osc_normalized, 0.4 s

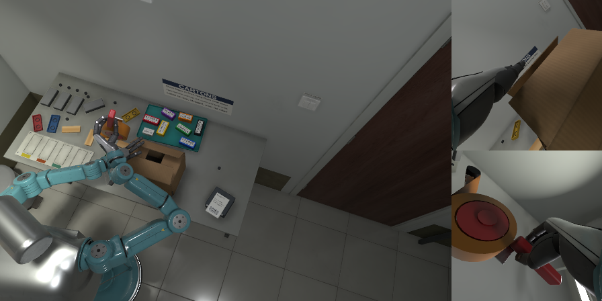R 545 -168 586, 99 -7 8, 5 98 20, 16, tips 18 30 124, 20 62 125, 4 60 125. L 547 -184 221, 36 -24 -90, -74 51 -44, 30, tips 55 -104 74, 27 -144 97, 4 -154 102. Base. Camera -32 -604 1758, 41 -2 -91, 13 -99 8

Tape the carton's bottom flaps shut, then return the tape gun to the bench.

[0.025, 0.376, -0.067, -0.357, -0.092, -0.049, 0.98, -0.015, -0.008, 0.003, 0.001, -0.004, -0.006, 0.000, 0.000, 0.000, 0.000, 0.000, 0.000, 0.000, 0.000, 0.000, 0.37, 0.000, 0.000, 0.000, 0.000, 0.000, 0.000, 0.000, 0.000, 0.000, 0.000, 0.000, 0.000]
